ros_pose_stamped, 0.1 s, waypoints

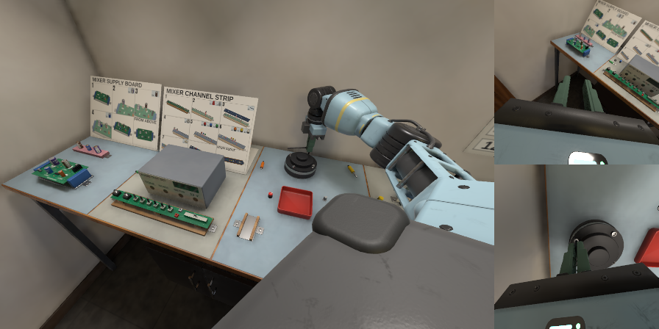R 480 -663 85, -1 0 -100, -78 63 1, 4. L 551 350 263, 85 -34 -41, -37 -93 0, 25. Base. Head -40 40. Camera 153 -55 534, 59 -49 -64, -64 -76 0
right_pose: {position: {x: 0.4804, y: -0.6632, z: 0.0845}, orientation: {x: 0.430, y: -0.903, z: -0.001, w: 0.005}}
right_gripper: {position: 0.0042}
left_pose: {position: {x: 0.5506, y: 0.3497, z: 0.2628}, orientation: {x: 0.825, y: -0.160, z: 0.532, w: 0.100}}
left_gripper: {position: 0.0254}
base: {forward: 0.0000, left: 0.0000, turn_left: 0.000}
head: {pan: -0.700, tilt: 0.696}

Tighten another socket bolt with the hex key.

right_pose: {position: {x: 0.4796, y: -0.6625, z: 0.0845}, orientation: {x: 0.609, y: -0.793, z: 0.000, w: 0.005}}
right_gripper: {position: 0.0003}
left_pose: {position: {x: 0.5508, y: 0.3498, z: 0.2627}, orientation: {x: 0.825, y: -0.156, z: 0.533, w: 0.103}}
head: {pan: -0.697, tilt: 0.697}
